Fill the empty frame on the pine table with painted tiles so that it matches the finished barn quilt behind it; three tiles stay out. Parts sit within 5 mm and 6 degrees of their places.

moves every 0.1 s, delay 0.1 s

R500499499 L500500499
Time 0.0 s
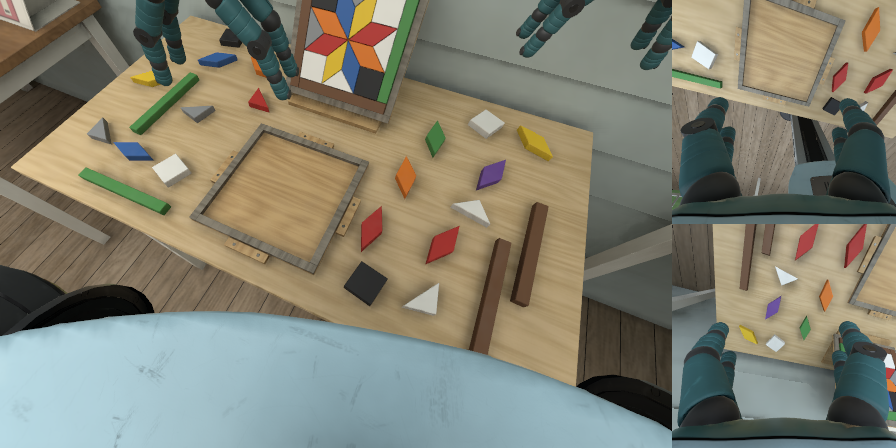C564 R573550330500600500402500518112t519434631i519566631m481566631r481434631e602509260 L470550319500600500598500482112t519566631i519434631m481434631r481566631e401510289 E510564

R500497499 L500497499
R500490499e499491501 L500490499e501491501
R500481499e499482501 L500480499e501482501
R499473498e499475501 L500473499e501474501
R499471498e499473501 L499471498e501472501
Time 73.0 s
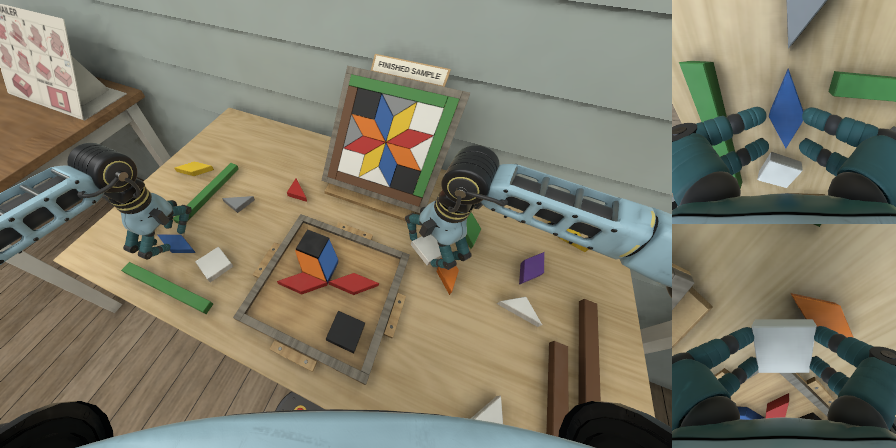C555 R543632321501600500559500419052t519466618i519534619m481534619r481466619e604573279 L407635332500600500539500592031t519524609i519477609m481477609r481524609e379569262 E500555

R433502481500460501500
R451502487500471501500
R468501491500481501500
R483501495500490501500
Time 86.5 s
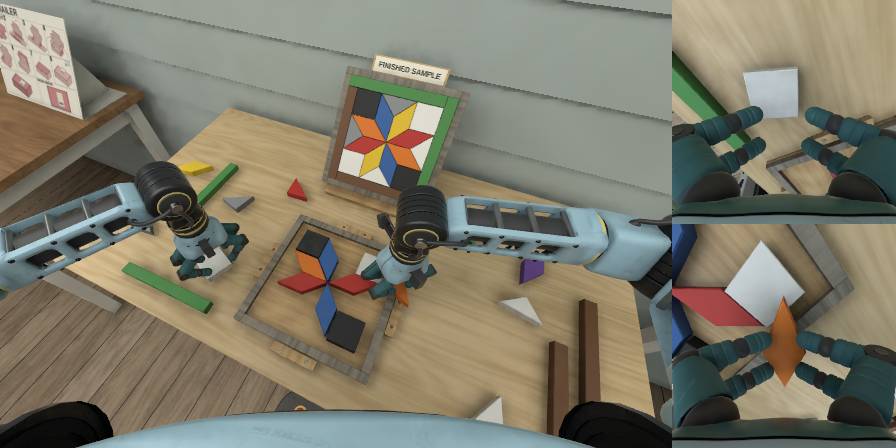C555 R523632302501600500590499544020t519482609i519518609m481519609r481482609e595574287 L435633318501600499578500563036t519526610i519474611m481474611r481526611e381571264 E500555

R451502481500478501500 L492501503500497501500
R465502486500484501500
R477501491500489501500
R488501494
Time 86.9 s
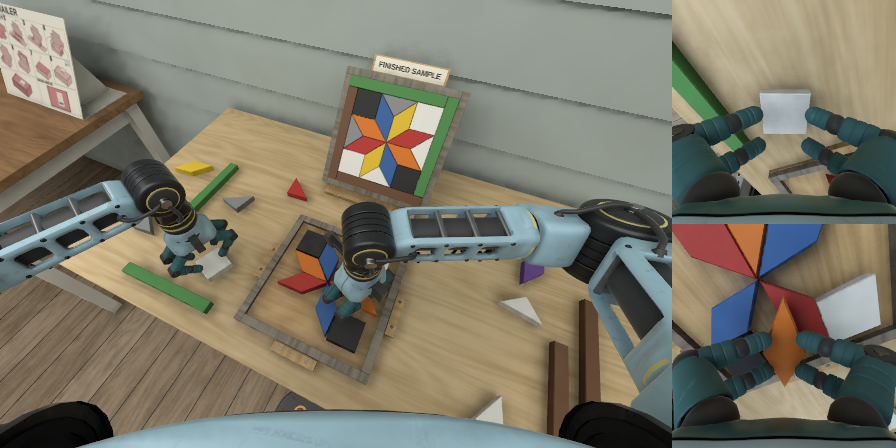C555 R508633297500600500577499564020t519482609i519518609m481519609r481482609e583576292 L432634320500600499575500566036t519526610i519474611m481474611r481526611e381571264 E500555

hold
hold
R500500499 L501500499
hold
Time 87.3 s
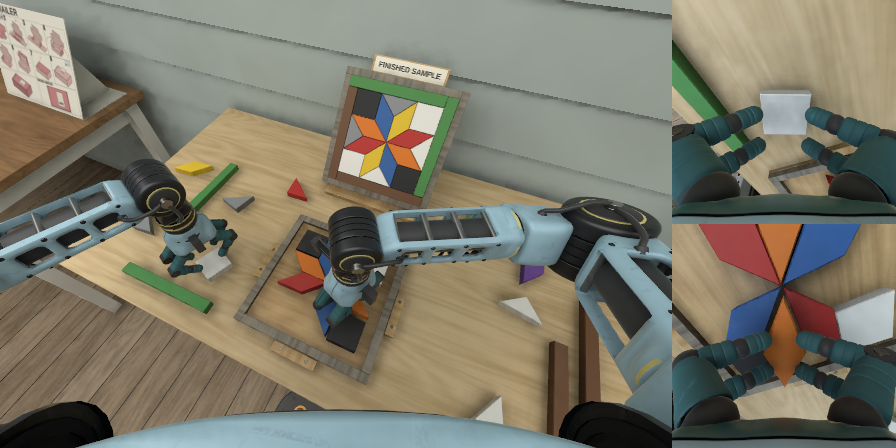C555 R505633296500600500574500567020t519482609i519518609m481519609r481482609e582577293 L432634320500600499575501566036t519526610i519474611m481474611r481526611e380571264 E500555

hold
R501500499
hold
R501500499
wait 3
L501499499
R502500499 L502499499
hold
L502499499
hold
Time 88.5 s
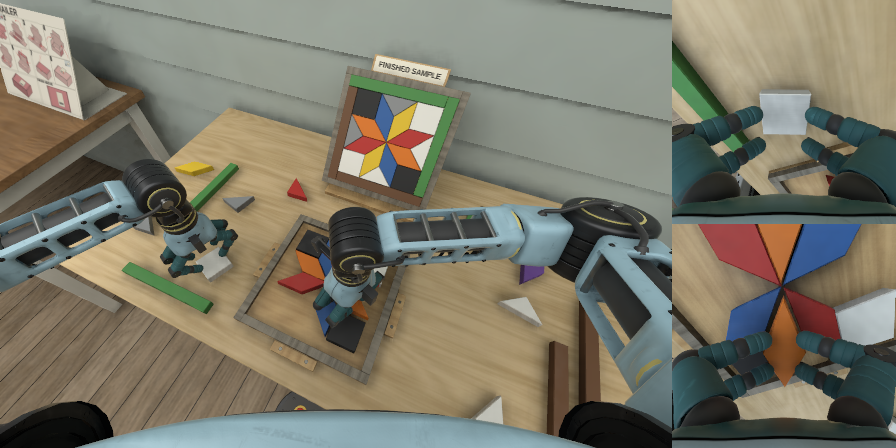C555 R505633296500600500574500567020t519482609i519518609m481519609r481482609e582577293 L432634320500600499575501566036t519526610i519474611m481474611r481526611e381571264 E500555

hold
Lt500505504i500495504m500495504r500506504
R500502500t500504498i500492495 L501499499501500500500t500513514i500486514m500486514r500515514
R499504500 L502499498i500488513m500488513
R499505500 Lt500509508i500491508m500491508
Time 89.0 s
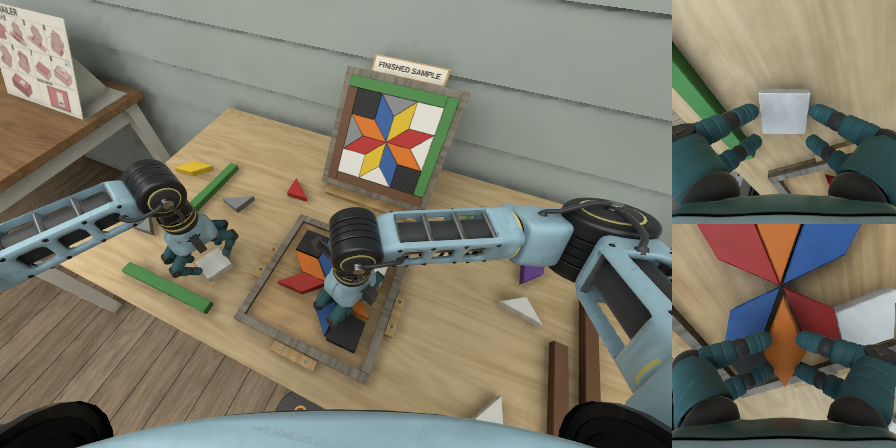C555 R505634296500600500574500567020t519482609i519518609m481519609r481482609e582577293 L432634320500600500575500566058t519537622i519463622m481463622r481538622e381571264 E500555

R499505499 Li500496503m500496503r500503503
R500506499 L501500499
R500506500
R500505500 L502500499
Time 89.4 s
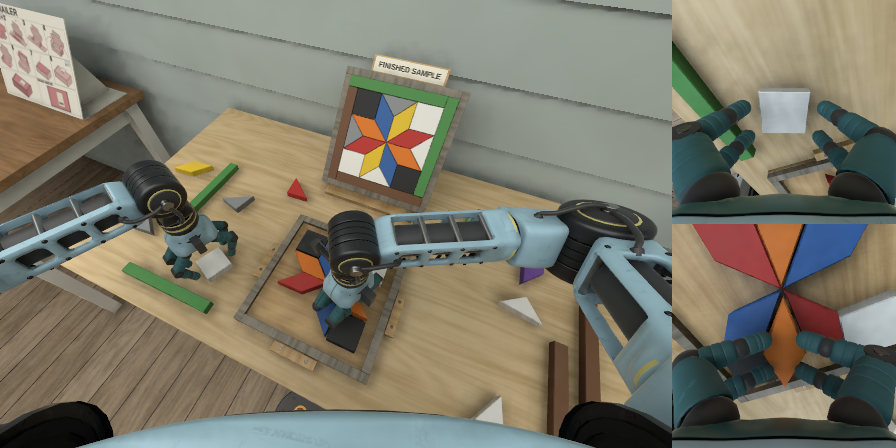C555 R505636296500600500574500567020t519482609i519518609m481519609r481482609e581578293 L433634320500600500575500566065t519541624i519459625m481459625r481541625e381571264 E500555

R499505500 L502500499
R499504500 L502502499
R499504500 L501504499
R500503500 L501506499
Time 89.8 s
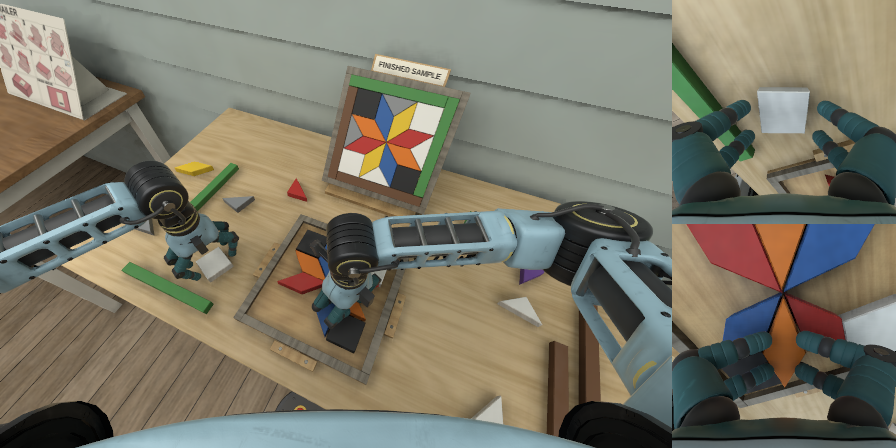C555 R504638296500600500574500567020t519482609i519518609m481519609r481482609e581578292 L433635319500600500575500566065t519541624i519459625m481459625r481541625e381572264 E500555

L501506499
L501506499
L501506499
L501506499
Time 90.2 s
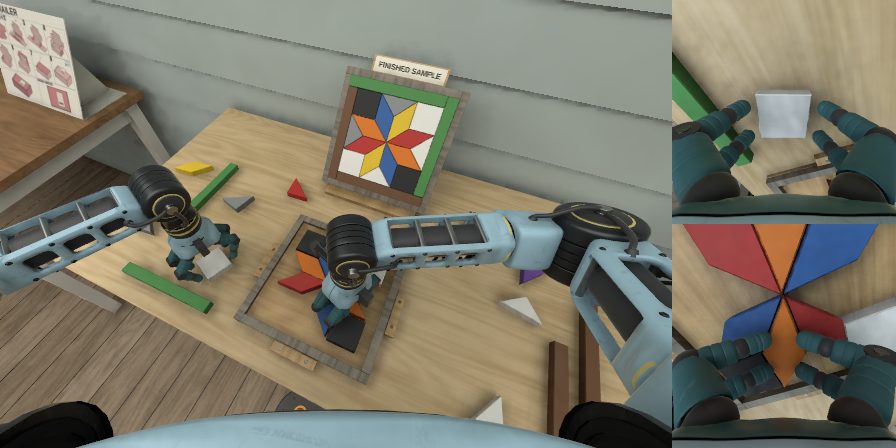C555 R504638296500600500574500567020t519482609i519518609m481519609r481482609e581578292 L433637320500600500575500566065t519541624i519459625m481459625r481541625e381572264 E500555

L501507499
L501507499
L501506499
L501504499
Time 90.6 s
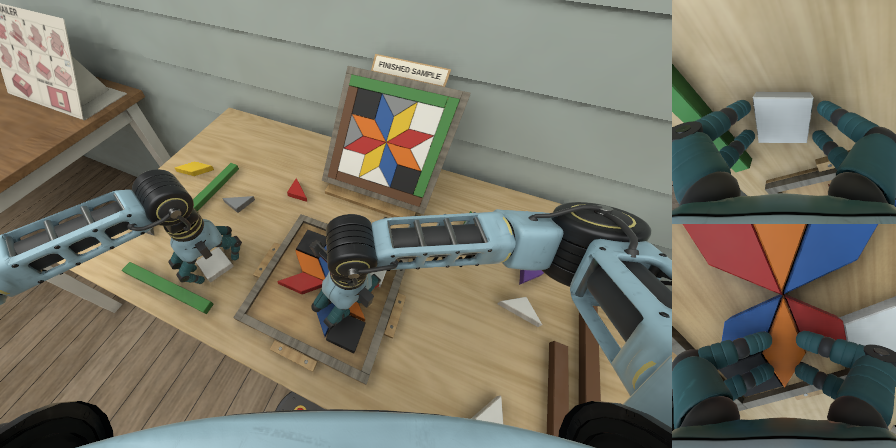C555 R504638296500600500574500567020t519482609i519518609m481519609r481482609e581578292 L433639319500600500575500566065t519541624i519459625m481459625r481541625e381573264 E500555

hold
hold
hold
Rt500503498i500494496m500494497r500505497 L500501499t500497496i500505493m500505493r500495493
Rt500501500i500497499m500498499r500502499 L500502499t500494493i500507493m500507493r500494493
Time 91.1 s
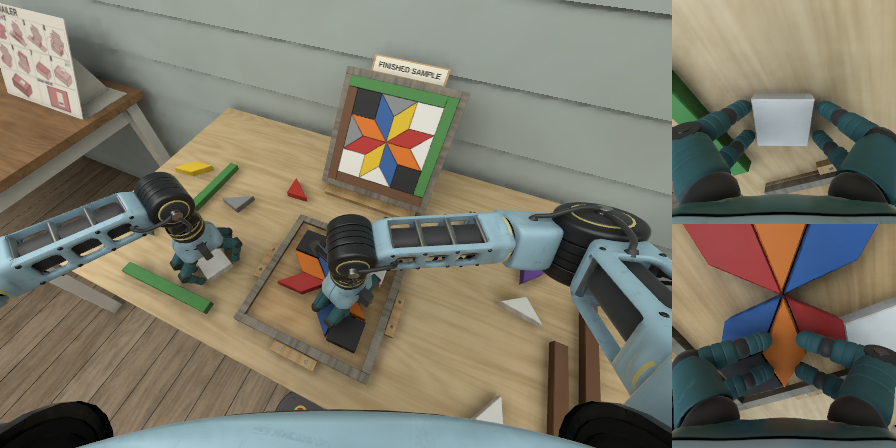C555 R504638296500600500574500567020t519482609i519518609m481519609r481482609e581578292 L433640319500600500575500566063t519540624i519460623m481460623r481539623e381573264 E500555

R501498499t500499500i500501500m500501500r500499500 L500502499t500494493i500506493m500506493r500494493
R501496499t500497500i500503500m500503500r500497500 L500501499t500494494i500506494m500506494r500494494
R501492499t500495500i500505500m500505500r500495500 Lt500500501i500502500m500502500r500498500
R502488499m500504500 Lt500498501i500506500m500506500r500494500
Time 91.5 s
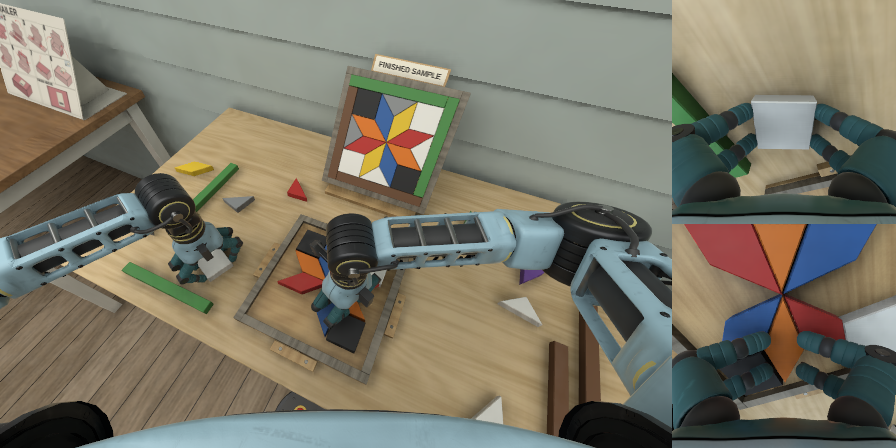C555 R504637296500600500574500567025t519479609i519521609m481521609r481479609e581578293 L433641319500600500575500566053t519535617i519465617m481465617r481535617e381574264 E500555

R508485502499505500500 L501496499t500494500i500511499m500511499r500489499
R517484505499511499500t500499500 L501492499t500492499i500512498m500512498r500488498
R531486509500522500500 L501486499
R544490513500532500500 L502482499500501499500r500488497
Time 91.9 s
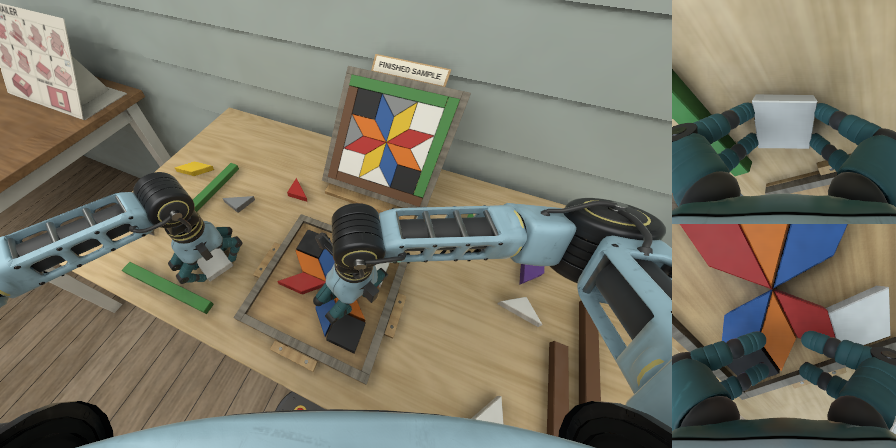C555 R509632298500600500581500559030t519477609i519523609m481523609r481477609e585576292 L433639319500600500575500566052t519535619i519466618m481466618r481534618e381573264 E500555

R559494518500543500500 L507479496500505500500
R571497521500551499500 L514479492500511500500
R578498524500557499500 L524484486500520500500
R581499524500559499500 L535489480500530500500
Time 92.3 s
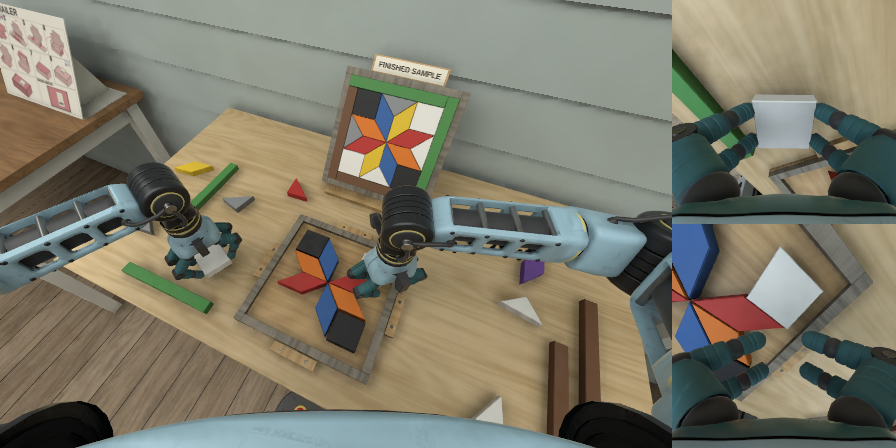C555 R529631304499600500599501511030t519477609i519523609m481524609r481477609e602573281 L436633318500600500581500558052t519534619i519466619m481466619r481534618e381572264 E500555

R583500525500560499500 L546494474500539500500
R583500525500561499500 L555498469500547500500
R583500525500561499500 L560500466500551500500
R583499525500560499500 L561501466500552500500
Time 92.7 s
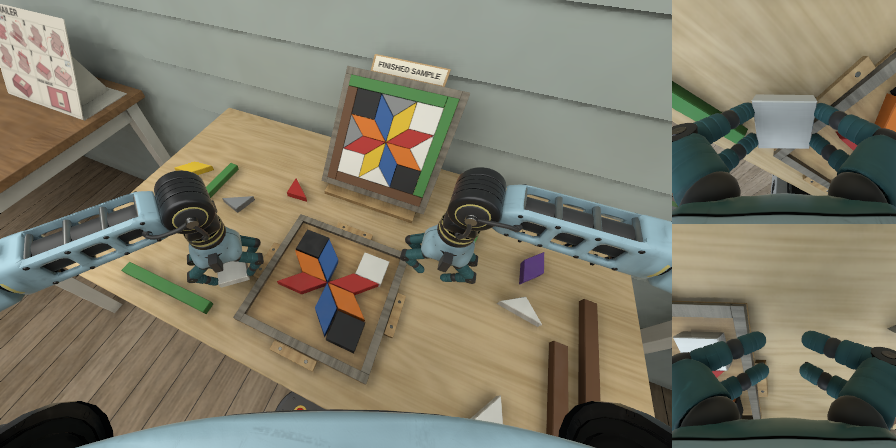C555 R555631312499600500584500446030t519477609i519523609m481524609r481477609e616568266 L452632309500600500599500514052t519534619i519466619m481466619r481534618e385576270 E500555

R582499525500560499500 L555501469500548500500
R582499525500560499500 L548502473500541500500
R582499526501560499500 L534502480500530500500
R582499525500560499500 L522501486500519499500
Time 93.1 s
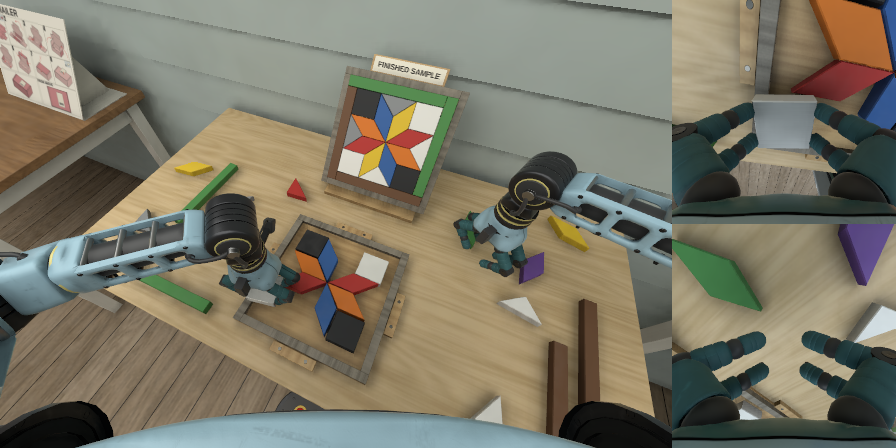C555 R581631320499600499532499405030t519477609i519523609m481524609r481477609e621563256 L468632300500600501594501467052t519534619i519466619m481466619r481534618e394581278 E500555

R582499525501561499500 L512500492499511499500
R581499525500560499500
R580499525500559498500e498498506 L502501498
R577500524500557498500
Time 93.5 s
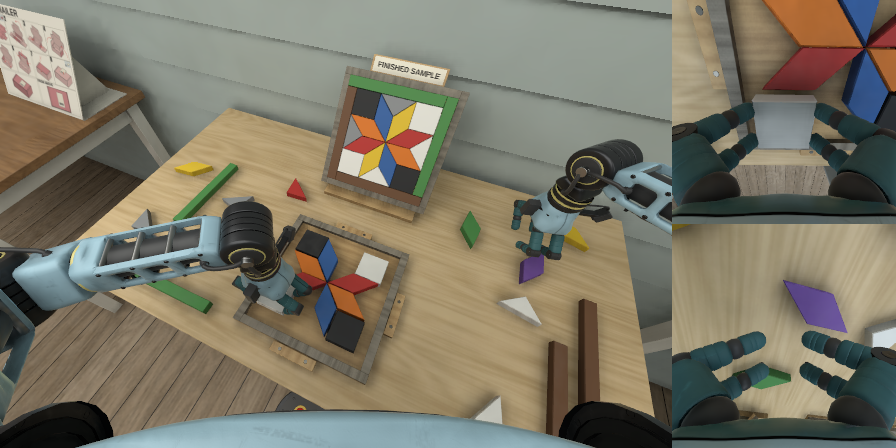C555 R608631329499600499466499406030t519477609i519523609m481524609r481477609e622561255 L471633298500600500591500458052t519534619i519466619m481466619r481534618e396582280 E500555

R572502523501554498500
R565504520501549498500
R553507517501541499500
R541509513501532499500
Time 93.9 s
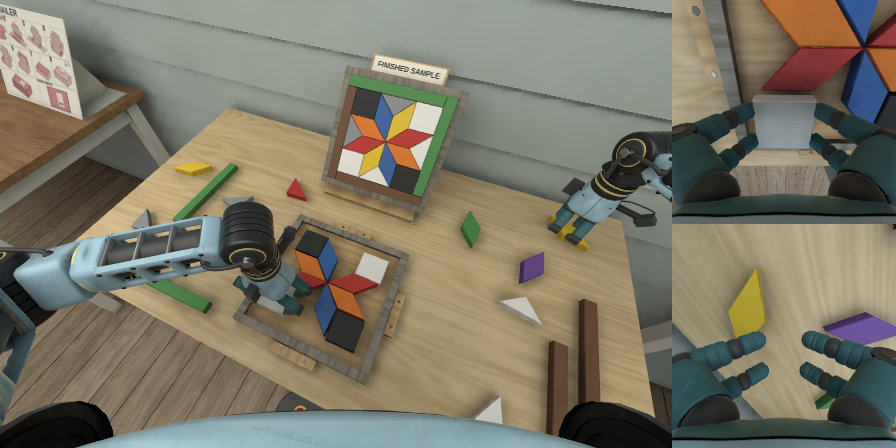C555 R630632335499600499421499439030t519477609i519523609m481524609r481477609e619563261 L471633298500600500591500458052t519534619i519466619m481466619r481534618e396582279 E500555

R527509509500521499500
R516507505500513498500
R507504503
R502502501501503498500
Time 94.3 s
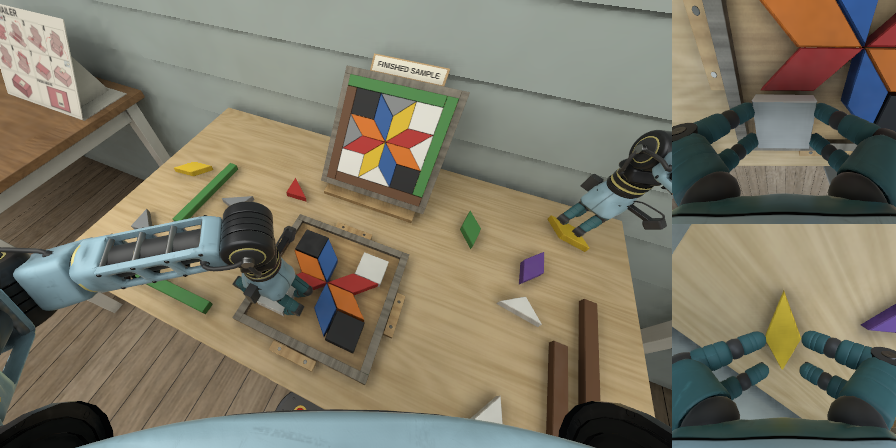C555 R638635337499600499410499456030t519477609i519523609m481524609r481477609e617565265 L471633298500600500591500458052t519534619i519466619m481466619r481534618e396582279 E500555

hold
R499500500
R499499499500500500500
R499499499
hold
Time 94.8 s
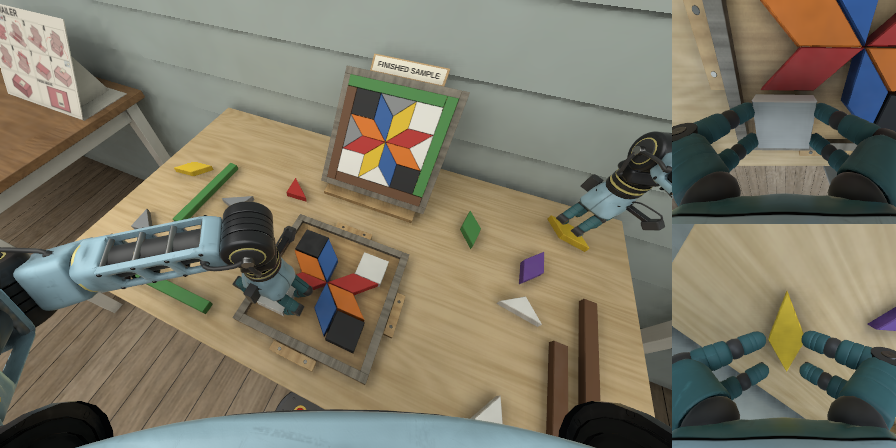C555 R638635338500600500410500457030t519477609i519523609m481524609r481477609e616565266 L471633298500600500591500458052t519534619i519466619m481466619r481534618e396582279 E500555

hold
hold
hold
R498499499 L498500499
R497499499
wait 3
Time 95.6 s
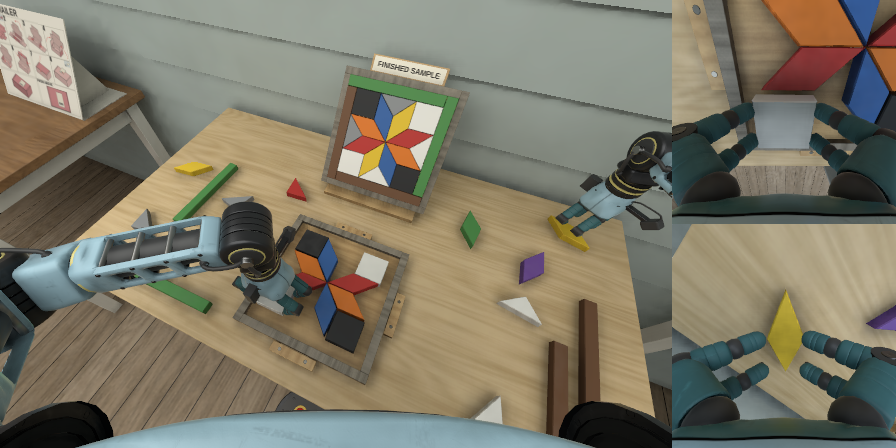C555 R638635338500600500410500457030t519477609i519523609m481524609r481477609e617565265 L471633298500600500591500458052t519534619i519466619m481466619r481534618e396582279 E500555

L499500499
R499500499 L499502498
R498502498 L498504498
R498504498 L498506498
R498505497500501500500 L499506499
R499506497 L499506500
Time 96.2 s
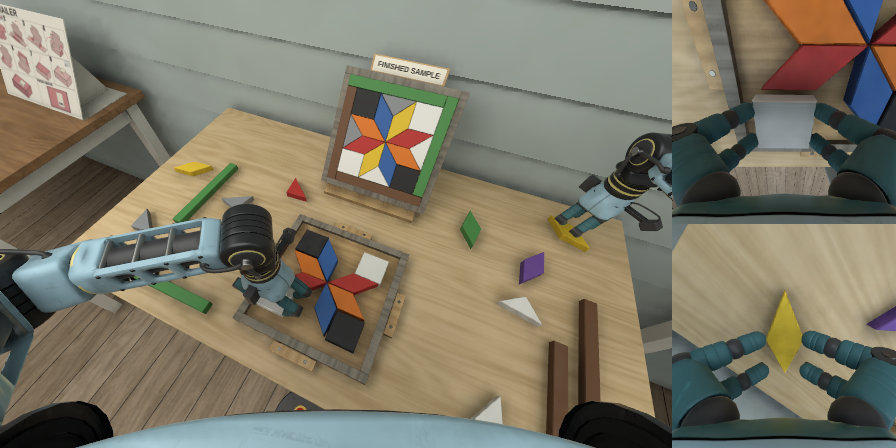C555 R638636337500600500410500457030t519477609i519523609m481524609r481477609e616565265 L470634297500600500591500458052t519534619i519466619m481466619r481534618e396583279 E500555

R499506497 L500506500
R499505498 L500507500
R498504499 L500507500
R499503499 L499507500
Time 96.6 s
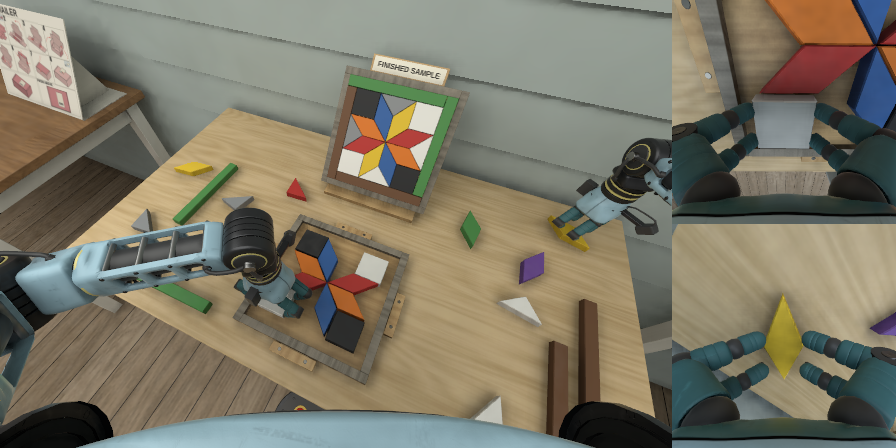C555 R638638337500600500409500458030t519477609i519523609m481524609r481477609e616566265 L470636298500600500591500458052t519534619i519466619m481466619r481534618e396583278 E500555

R499503499 L499507500
R499503499 L499507499501500500500
R499504499 L499505499
R499504499
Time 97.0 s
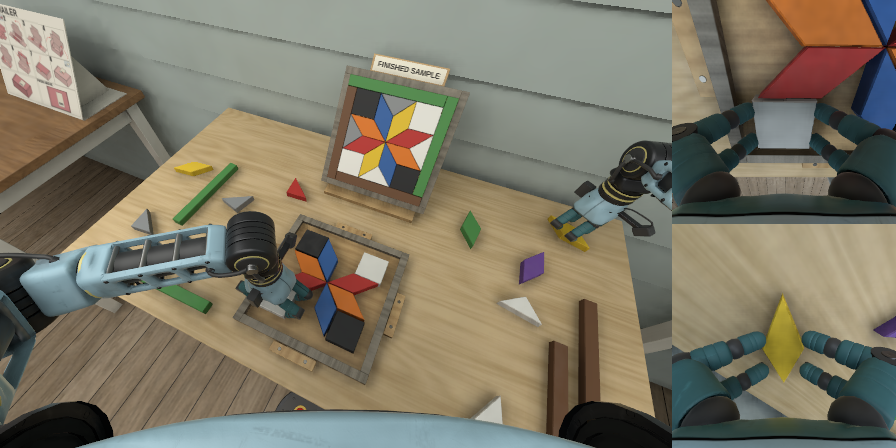C555 R638640337500600500409500458030t519477609i519523609m481524609r481477609e616566266 L470639298500600500591500458052t519534619i519466619m481466619r481534618e396584278 E500555

hold
hold
hold
R499499499t500501500i500498500m500499500r500501500 Lr500489497
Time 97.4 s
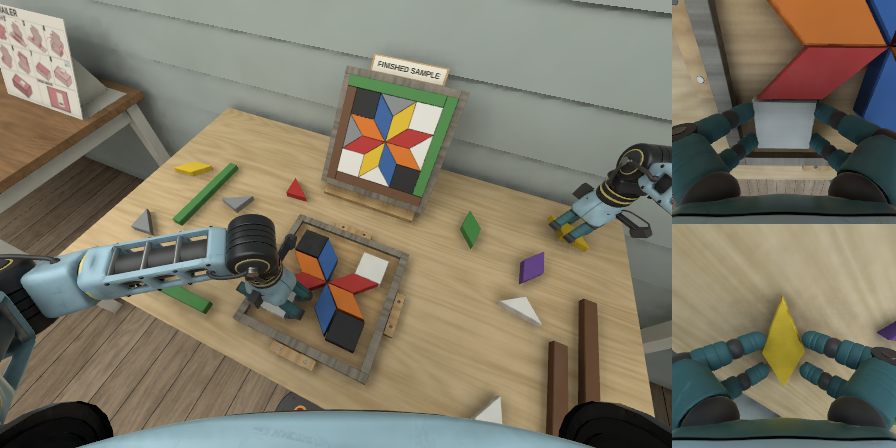C555 R638641337500600500409500458030t519477609i519523609m481523609r481477609e616567266 L470639298500600500591500458052t519534619i519466619m481466619r481534618e396584278 E500555

Rt500505500i500495500m500495500r500505500 Lt500497499i500505499m500505499r500495499
Ri500495500 Lt500501500i500499500m500499500r500501500
Rt500505500i500495500m500495500r500505500 L499498499t500502503i500498503m500498503r500502503
R499499499t500505500i500495500m500495500r500505500 L499495499
Rt500499500i500500499m500495500r500501500 L499488499499500500500i500499502m500499502
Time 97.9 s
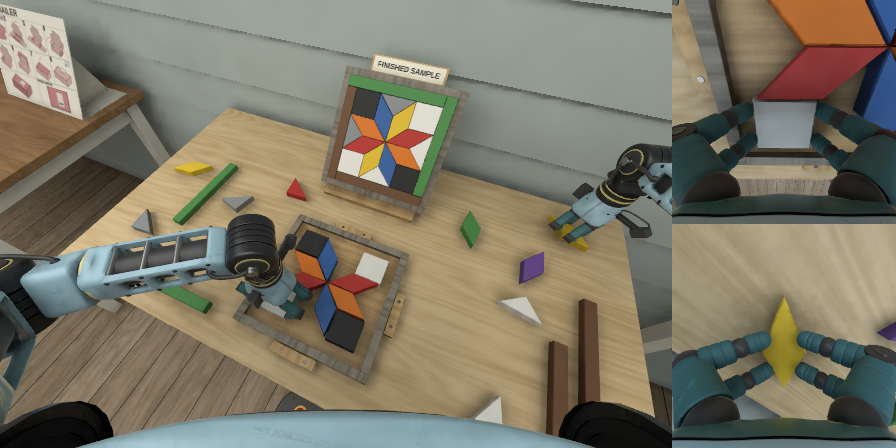C555 R638641337500600500409500458021t519482610i519519610m481518609r481482609e616567266 L470639298500600500591500458057t519537621i519464621m481464621r481537620e396584278 E500555

Rt500501499i500497498m500498499r500502499 L498483500499499500500
R499499499t500503497i500495496m500496496r500505496 L493480500500495500500
R499497499t500505497i500494497m500495496r500506496 L485481501500489500500t500501500i500499500m500499500r500501500
R499493499 L472486503500479500500
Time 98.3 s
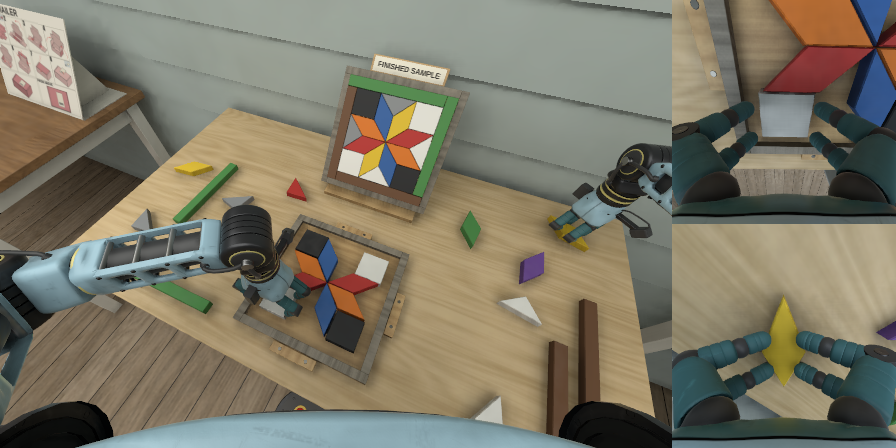C555 R638641337500600500409500458021t519482609i519518609m481518609r481482609e616567266 L469633298500600500592500462057t519537622i519463621m481463621r481537621e395582278 E500555

R498489498t500504498i500495497m500495497r500505497 L459492504500470500500t500502500i500498500m500498500r500502500
R494484497501498499500 L444496506500459500500
R488481496501496499500 L434498506500451500500
R478479495500492500500 L426500507500445501500
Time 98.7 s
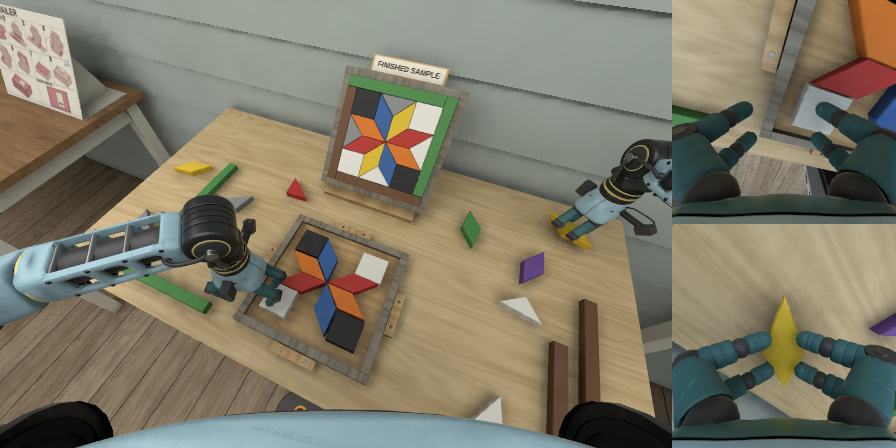C555 R636637337501600500410501456021t519482609i519519609m481518609r481482609e617565264 L454631300501600500600499501060t519539622i519462621m481462621r481538621e384575268 E500555

R468480494500487500500 L423501507499443501500
R453485492500481500500 L421502508500442501500
R439492489500475500500i500493497r500506497 L422503509500442501500
R427497486499471501500t500505497i500493496m500493495r500506496 L429506508500447501500
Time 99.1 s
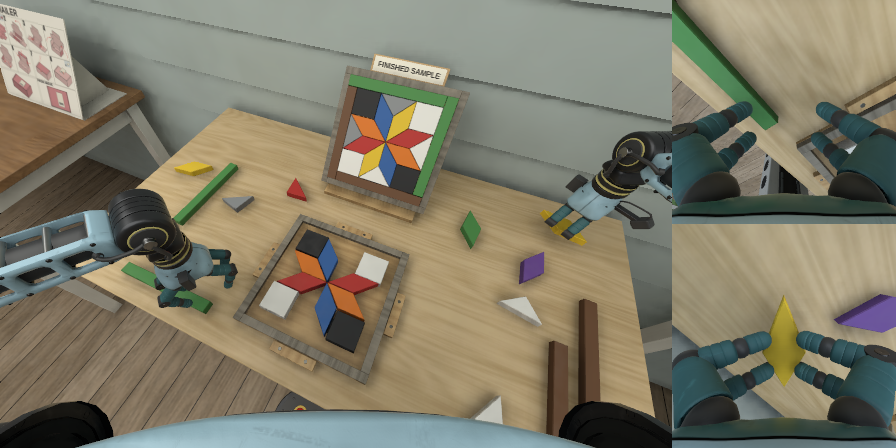C555 R624632335501600501419502441021t519482609i519519609m481518609r481482609e620563259 L429632304501600500579500561061t519539622i519462621m481462621r481538621e374563252 E500555

R418499485499467501500r500507496 L439507506500455500500
R414500484499465501500 L456506504500467501500
R411500484499464501500 L471505502500479501500
R411500484499464501500e491506517 L484503501500488501500
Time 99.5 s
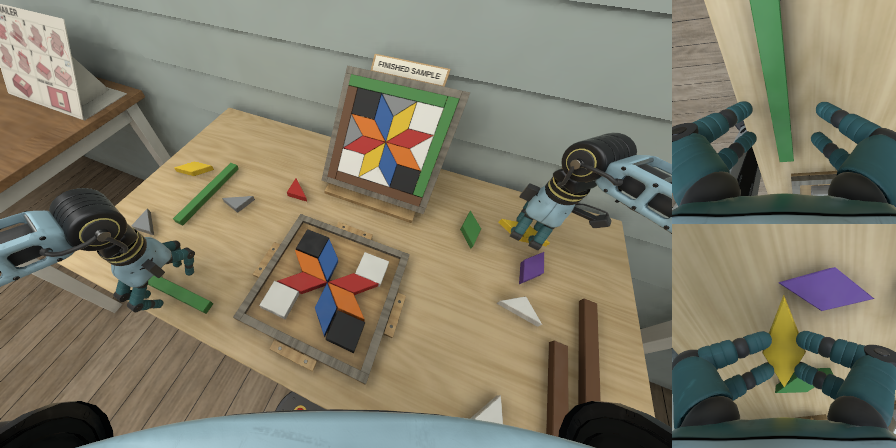C555 R597632331501600501446501416021t519482609i519519609m481518609r481482609e620563259 L413634306501600499547500588061t519539622i519462621m481462621r481538621e372556245 E500555

R410500484499463501500
R410500484499463501500
R410500483499463501500
R411500484500464501500t500504498i500494497m500494496r500506497 L499500499
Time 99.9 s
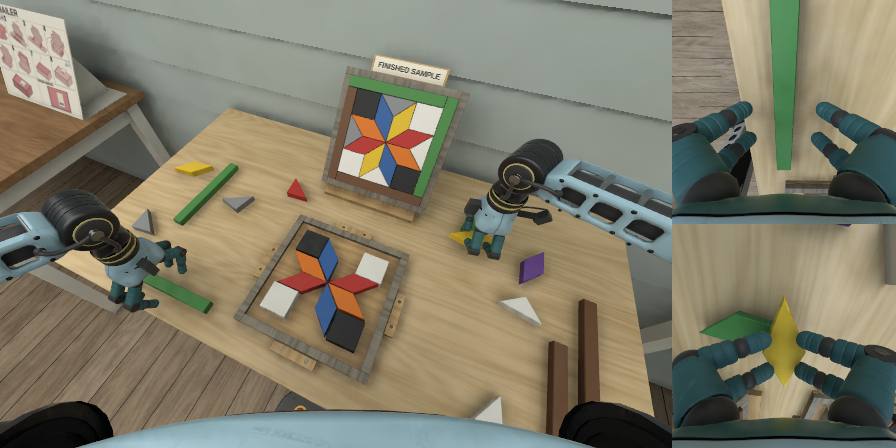C555 R569632327501600500484500401021t519482609i519519609m481518609r481482609e615567267 L411635306500600499542501591061t519539622i519462621m481462621r481538621e372556245 E500555

R411500484500464501500i500493496r500506496
R412500484500464501500t500503498i500495497m500495497r500505497 L500500499
R412500484500464501500
R412500483500464501500e446511542
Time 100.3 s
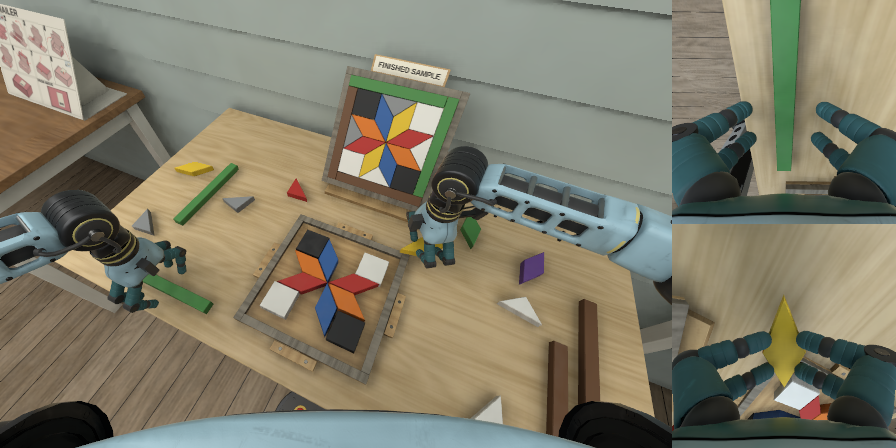C555 R540632322501600500524500403021t519482609i519519609m481518609r481482609e604573280 L411635306500600499542501591061t519539622i519462621m481462621r481538621e372556245 E500555

R413501484500464501500t500504498i500494497m500494496
R422501485500468500500i500493497r500506497
R435502487500473500500t500505497i500493496m500493495r500507496
R453502490500480501500
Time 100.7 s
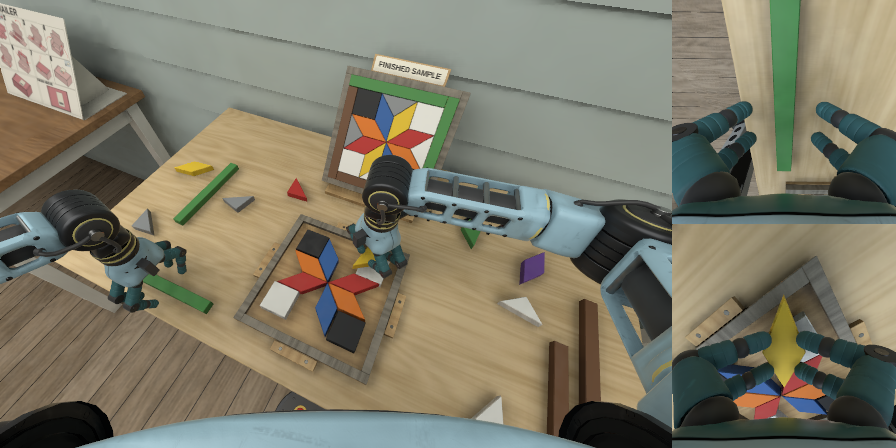C555 R514633318501600500557499418021t519482609i519518609m481518609r481482609e586575292 L411635306500600499542501591061t519539622i519462621m481462621r481538621e372556245 E500555

R470502494500487501500
R484501496
R493500498501497501500t500504498i500494497m500494496r500506497
Rt500503498i500495497m500495496r500504497
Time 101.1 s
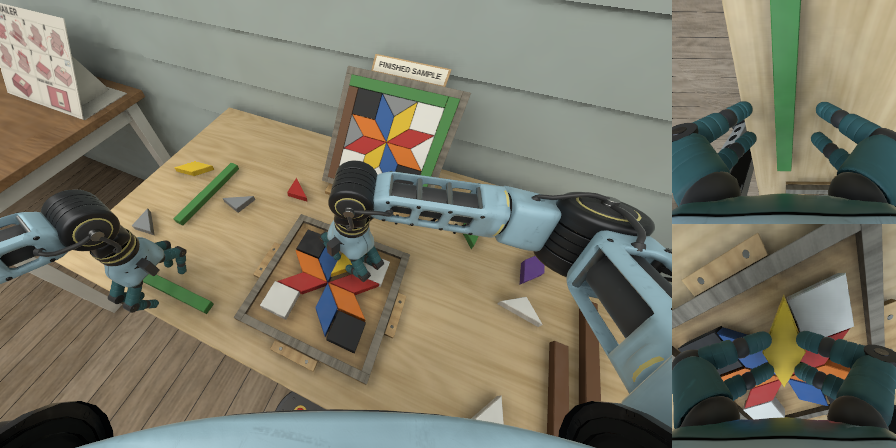C555 R506633317501600500566499425021t519482609i519519609m481518609r481482609e579576294 L411635306500600499542501591061t519539622i519462621m481462621r481538621e372556245 E500555

R499500499
hold
Rm500495497
R501500499
hold
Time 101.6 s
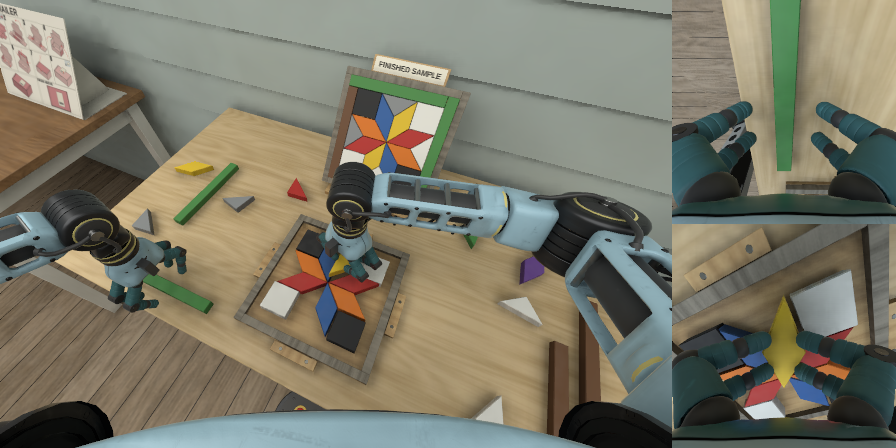C555 R506634317500600501567500425021t519482609i519518609m481518609r481482609e579576294 L411635306500600499542500591061t519539622i519462621m481462621r481538621e372556245 E500555

hold
hold
hold
R503500499 L502499499
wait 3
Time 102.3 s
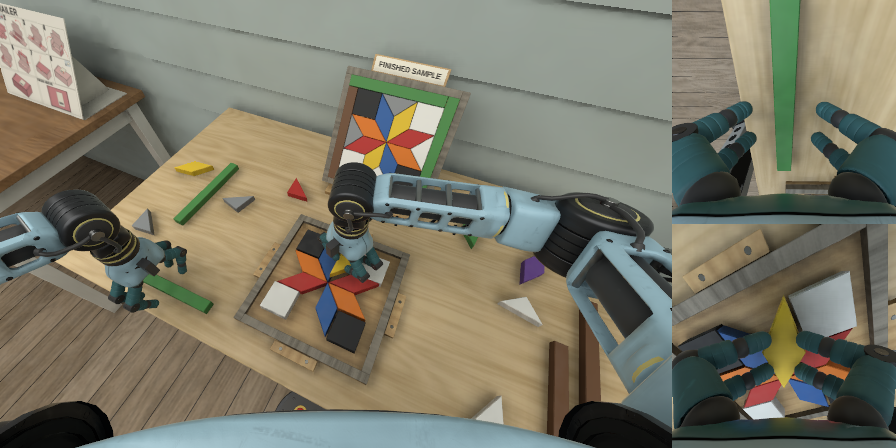C555 R506634317500600501567500425021t519482609i519518609m481518609r481482609e579576294 L412635306500600499542500591061t519539622i519462621m481462621r481538621e372556245 E500555

hold
Lt500495495i500507494m500507494r500493494
R501500498500499500500 L502501499501500500500t500487489i500513489m500513489r500487489
R501501497500498500500 L502504499t500488490
R501503497 L503505499t500496497i500501499m500501499r500499499
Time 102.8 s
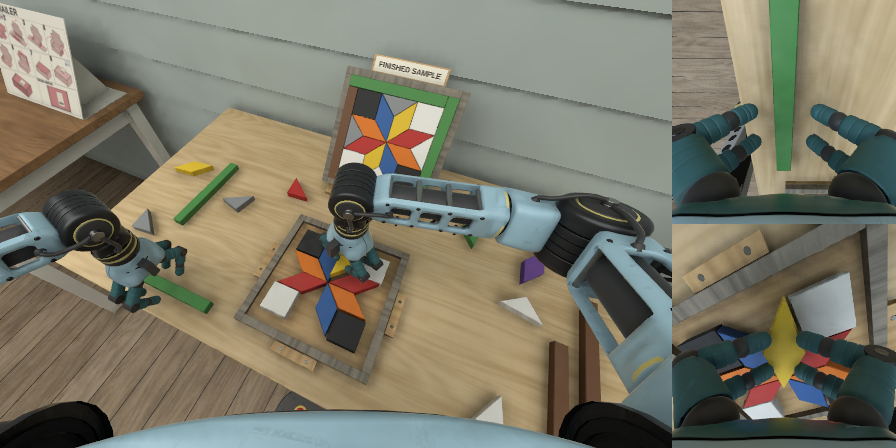C555 R506634316501600501567500426021t519482609i519518609m481518609r481482609e580576294 L412635306500600500542500591039t519527612i519472613m481472613r481528613e372556245 E500555

R501505498 L502506499t500498499i500504498m500504498r500496498
R501506498500499500500 L502506499t500498497i500502497m500502497r500498497
R500506498 L502506499t500498497i500502497m500502497r500498497
R499506497 L502506498t500499498i500501498m500502498r500499498
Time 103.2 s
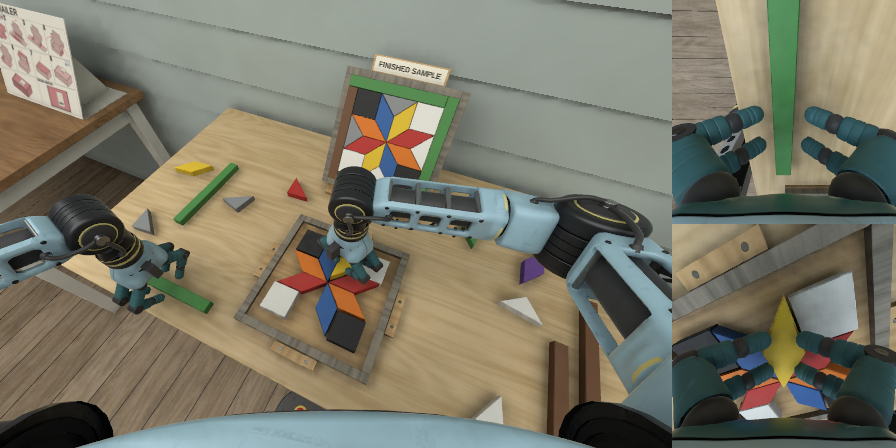C555 R506636316501600500568500427021t519482609i519518609m481518609r481482609e579577294 L412637306500600500542500591034t519525610i519475610m481475610r481525611e372557245 E500555

R498505497 L502506498500499500500t500499499i500502499m500502499r500498499
R498504497 L502507499t500497499i500505498m500505498r500495498
R499504497 L501507499t500499499i500501499m500501499r500499499
L501506499t500501501i500499500m500499500
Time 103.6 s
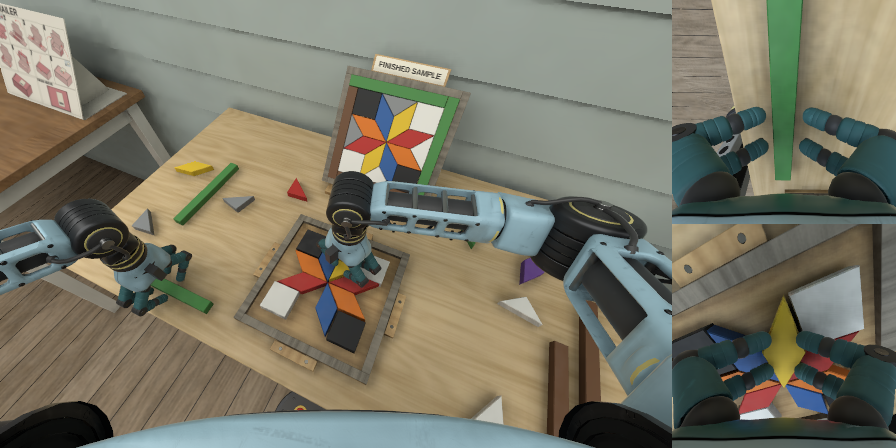C555 R506637315501600500568500427021t519482609i519518609m481518609r481482609e579577294 L413640306500600500542500591029t519523609i519478609m481478609r481523609e372558246 E500555

R500502498 L501506499r500502500
L501506499
L501506499
L501505499
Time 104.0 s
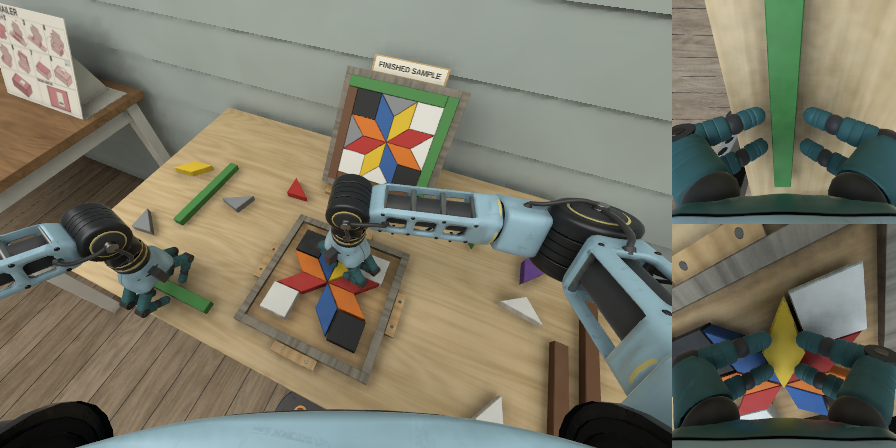C555 R505638315501600500568500427021t519482609i519518609m481518609r481482609e578578294 L413642306500600500542500591033t519525610i519476609m481476609r481524609e372559246 E500555

hold
hold
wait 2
R501499499500500501500t500502499i500497499m500498499r500502499 Lt500496499i500505500m500505500r500495500
Rt500499500i500499500m500499500r500499500 L500499499501501501500
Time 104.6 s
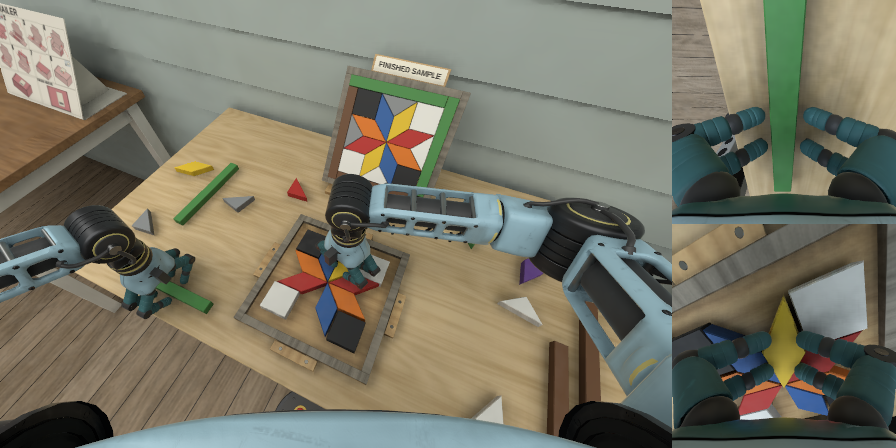C555 R505638315501600500568500427021t519482609i519518609m481518609r481482609e579578294 L413643306500600500542500591032t519525610i519476609m481476609r481524609e373559247 E500555

R501498499t500498500i500502500m500502500r500498500 Lt500494500i500505500m500505500r500495500
R501496499t500496500i500504500m500504500r500496500 Lt500495500i500505500m500505500r500495500
R501492499r500497500 L501500499500500500500t500495500i500505500m500505500r500495500
R502489499 L501499500t500499500i500501500m500501500r500499500
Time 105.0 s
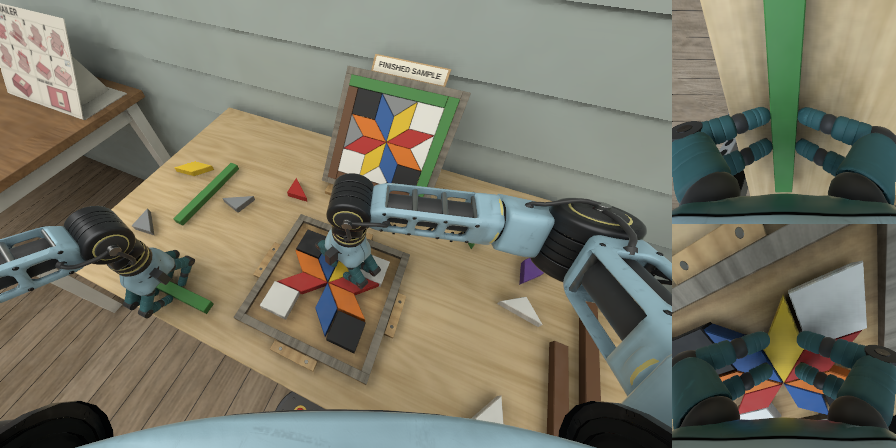C555 R505637315500600500568500427026t519479609i519521609m481520609r481479609e579577294 L412643306500600501542499591021t519518609i519481609m481482609r481519609e372559246 E500555

R509486499 L501496500t500498498i500503497m500503497r500497497
R518482498 L501493499t500496496i500507495m500507495r500494495
R532472496 L501487499t500495496i500509494m500509494r500492494
R545464494 L502482499500501500500i500508495m500508495r500493496
